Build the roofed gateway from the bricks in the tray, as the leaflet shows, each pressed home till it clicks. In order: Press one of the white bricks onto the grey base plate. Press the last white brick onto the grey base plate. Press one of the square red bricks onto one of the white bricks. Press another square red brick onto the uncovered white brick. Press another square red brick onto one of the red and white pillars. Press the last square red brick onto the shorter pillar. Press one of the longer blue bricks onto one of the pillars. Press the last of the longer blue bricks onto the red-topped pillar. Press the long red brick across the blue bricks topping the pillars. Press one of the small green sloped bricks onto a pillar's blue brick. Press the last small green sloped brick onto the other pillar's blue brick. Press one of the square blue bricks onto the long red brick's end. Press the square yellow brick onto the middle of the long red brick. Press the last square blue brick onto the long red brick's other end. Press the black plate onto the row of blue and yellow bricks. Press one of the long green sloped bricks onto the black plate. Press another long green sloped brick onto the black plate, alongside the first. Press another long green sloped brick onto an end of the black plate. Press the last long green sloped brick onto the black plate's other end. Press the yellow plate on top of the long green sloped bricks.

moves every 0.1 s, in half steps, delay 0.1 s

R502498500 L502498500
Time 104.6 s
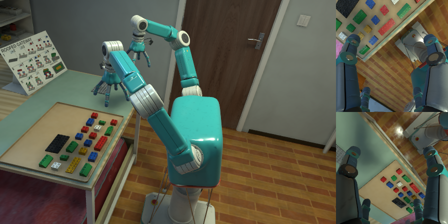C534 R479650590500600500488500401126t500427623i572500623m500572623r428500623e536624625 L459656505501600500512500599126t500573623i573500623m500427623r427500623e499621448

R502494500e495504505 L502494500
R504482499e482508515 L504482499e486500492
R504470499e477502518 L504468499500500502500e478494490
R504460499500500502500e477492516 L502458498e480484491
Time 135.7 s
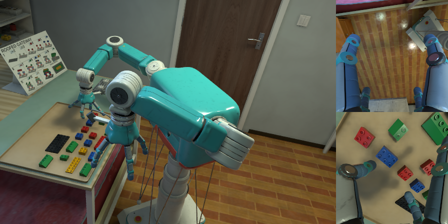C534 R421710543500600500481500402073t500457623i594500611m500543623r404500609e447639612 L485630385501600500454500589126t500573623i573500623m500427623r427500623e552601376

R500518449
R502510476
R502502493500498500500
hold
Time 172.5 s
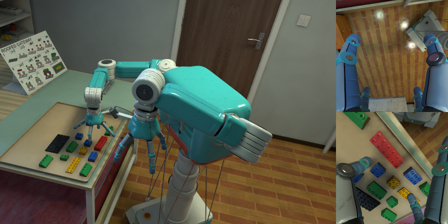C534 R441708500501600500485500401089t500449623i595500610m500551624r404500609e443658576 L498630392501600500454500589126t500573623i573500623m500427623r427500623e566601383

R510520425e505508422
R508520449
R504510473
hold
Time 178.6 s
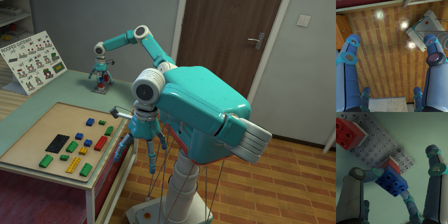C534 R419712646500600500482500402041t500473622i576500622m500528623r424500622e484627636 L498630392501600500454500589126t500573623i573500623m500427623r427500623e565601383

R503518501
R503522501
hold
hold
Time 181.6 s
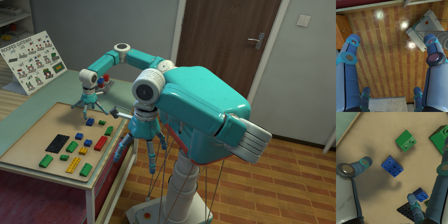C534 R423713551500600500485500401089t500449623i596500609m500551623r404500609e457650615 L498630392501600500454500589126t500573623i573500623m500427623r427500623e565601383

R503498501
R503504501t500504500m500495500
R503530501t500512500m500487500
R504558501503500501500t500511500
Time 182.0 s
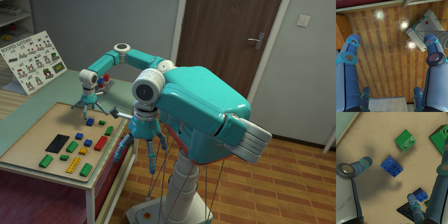C534 R423713551500600499485499401088t500449623i596500609m500551623r404500609e457650615 L498630392501600500454500589126t500573623i573500623m500427623r427500623e565601383

R504562501t500508500m500488500
R503548501t500510500m500488500
R503530501t500512500m500488500
R503514501t500512500m500488500
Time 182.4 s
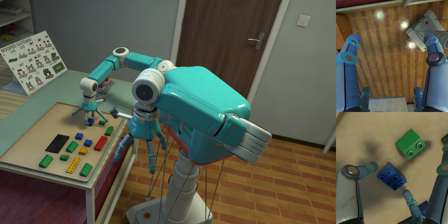C534 R423725551500600501485500401061t500462623i596500609m500536623r404500609e456656614 L498630392501600500454500589126t500573623i573500623m500427623r427500623e565601383

R500504500t500503499m500496499
Rt500510496i497500502m500485495r502500501
Rt500520491i495500504m500473487r504500503
Rt500525488i495500504m500467482r506500505
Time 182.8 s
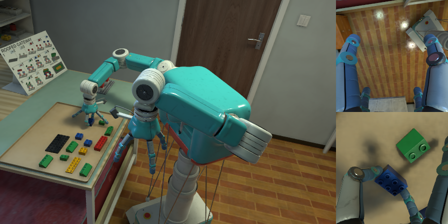C534 R423728551500600501485500401044t500470623i595500609m500528623r404500609e456657614 L498630392501600500454500589126t500573623i573500623m500427623r427500623e565601383

R503492501i495500504r505500504
R502472499i495500504m500467482r504500503
R499448504i494500504r503500502
R500434532t500523489i494500504
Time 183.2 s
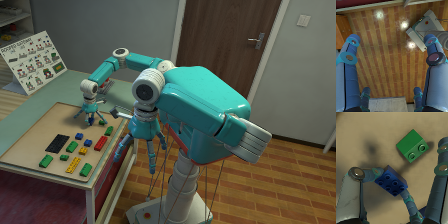C534 R424726551500600500485500401041t500473622i589500614m500527622r413500616e457656614 L498630392501600500454500589126t500573623i573500623m500427623r427500623e565601383

R502434567i494500504
R502450599i494500503r499500500e552432560 Le502500499
R503466620499502498500i494500503
R503472628i494500503
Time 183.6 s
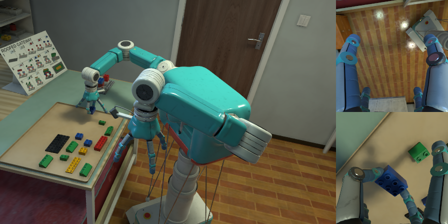C534 R423713564499600500485500401041t500473622i582500618m500527622r417500619e463645623 L498630392501600500454500589126t500573623i573500623m500427623r427500623e565601383

R502476628i495500502r501500500
R502476630
R502476630i498500501m500467481r503500502
R502476630500502500500r504500502
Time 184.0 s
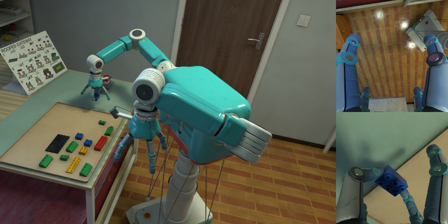C534 R424709592500600500484500401041t500473622i576500621m500527622r417500618e478631633 L498630392501600500454500589126t500573623i573500623m500427623r427500623e565601383

R502476628
R502478628
R502480630r502500501
R502486630503500501500r503500501
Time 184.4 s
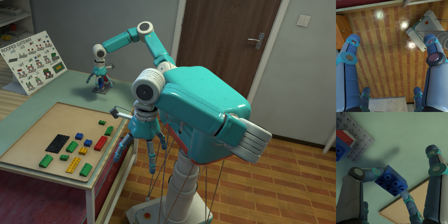C534 R424704619500600500483500401041t500473622i575500622m500527622r421500620e488620635 L498630392501600500454500589126t500573623i573500623m500427623r427500623e565601383

R503490632
R503492632500502500500
R502496630
R502506618
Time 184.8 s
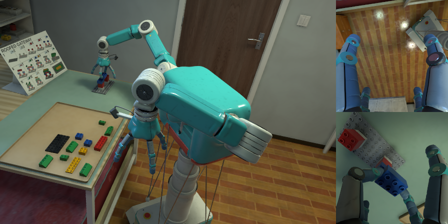C534 R424702648500600500482500402041t500473622i575500622m500527622r424500622e489619636 L498630392501600500454500589126t500573623i573500623m500427623r427500623e565601383

R502512599
R501516576
R502518554
R501522529
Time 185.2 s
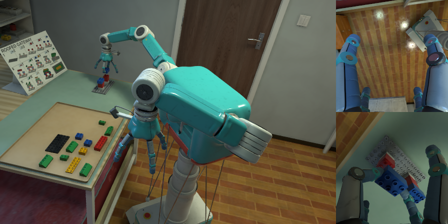C534 R424705669500600500482500402041t500473622i575500622m500527622r424500622e484628636 L498630392501600500454500589126t500573623i573500623m500427623r427500623e565601383

R501524510
R501520502
R501510502
hold
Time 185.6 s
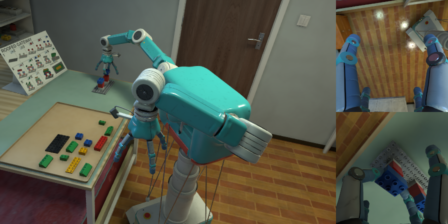C534 R424710673500600500482500402041t500473622i575500622m500527622r424500622e482632636 L498630392501600500454500589126t500573623i573500623m500427623r427500623e565601383

hold
hold
R500504500
R501510502496500501500
R501510502
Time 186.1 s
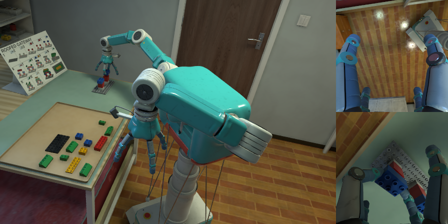C534 R424711673500600500482500402041t500473622i575500622m500527622r424500622e482633636 L498630392501600500454500589126t500573623i573500623m500427623r427500623e565601383

R501508502
R501508502
R503514501
R502522499
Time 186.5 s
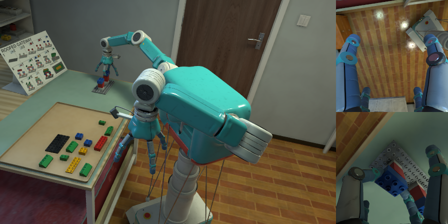C534 R424713673499600499482498402041t500473622i575500622m500527622r424500622e481635636 L498630392501600500454500589126t500573623i573500623m500427623r427500623e565601383

R502526499
R502526499
hold
hold
R502514499
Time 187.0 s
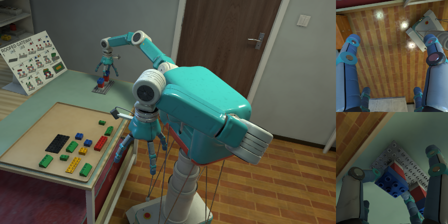C534 R424713673498600499481499402041t500474621i575500622m500528621r424500622e481635636 L499630392501600500454500589126t500573623i573500623m500427623r427500623e565601383

R502504499
R502500499
R502496499
R502496499
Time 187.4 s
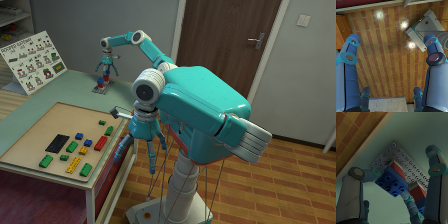C534 R424713673499600499482498402041t500473622i575500622m500527621r424500622e481635636 L498630392501600500454500589126t500573623i573500623m500427623r427500623e565601383

R500496500
hold
hold
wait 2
R503496501503498501500
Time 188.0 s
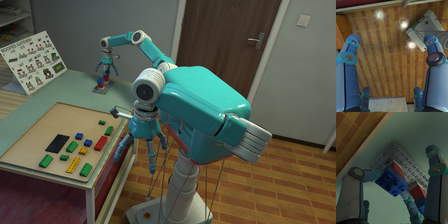C534 R424712673499600498482498402041t500473622i575500622m500527622r424500622e481634636 L498630392501600500454500589126t500573623i573500623m500427623r427500623e565601383

R503498501
R503502501
R500510500
R500516500
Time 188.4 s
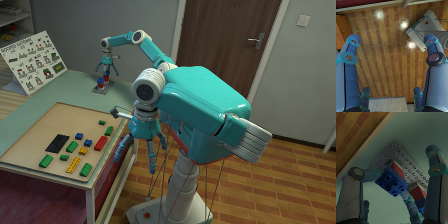C534 R424713673499600500483499402041t500473622i575500622m500527621r424500622e482634637 L498630392501600500454500589126t500573623i573500623m500427623r427500623e565601383

R500522500
R500528500
R500528500
hold
hold
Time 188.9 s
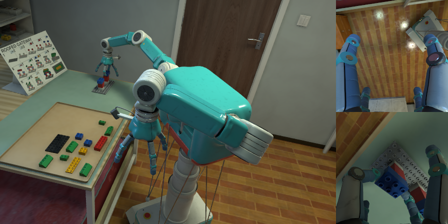C534 R424713674498600500482500402041t500474621i575500622m500528621r424500622e481635637 L499630392501600500454500589126t500573623i573500623m500427623r427500623e565601383

R500516500
R500504500
R500500500
R500496500
R500496500
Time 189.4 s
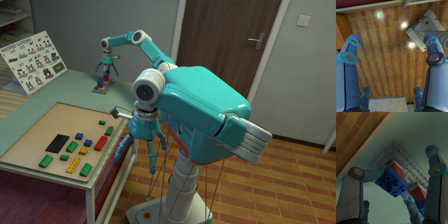C534 R424713673499600500483499402041t500473622i575500622m500528621r424500622e482634637 L498630392501600500454500589126t500573623i573500623m500427623r427500623e565601383

R500496500
hold
hold
hold
R500496500500502500500
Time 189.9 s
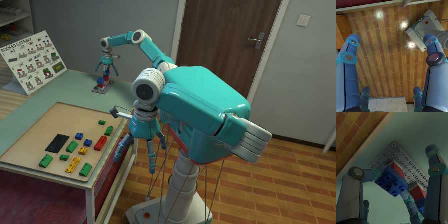C534 R424712673499600500483499402041t500473622i575500622m500527621r424500622e482634637 L498630392501600500454500589126t500573623i573500623m500427623r427500623e565601383

hold
R500498500
R503504501
R503510501
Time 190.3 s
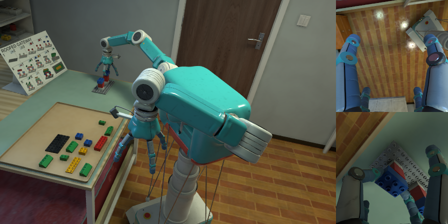C534 R424712673499600500482499402041t500473622i575500622m500527621r424500622e482634636 L498630392501600500454500589126t500573623i573500623m500427623r427500623e565601383

R502514499
R502520499
R502526499
R500524500m500467483r501500500
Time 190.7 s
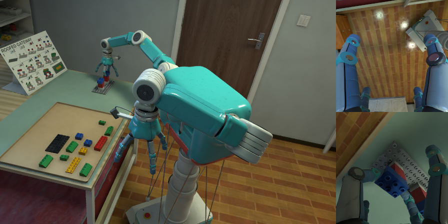C534 R424714673498600500481499402041t500473622i575500622m500527621r424500622e481635637 L499630392501600500454500589126t500573623i573500623m500427623r427500623e565601383

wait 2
R502522499
R502526499
hold
R502528499
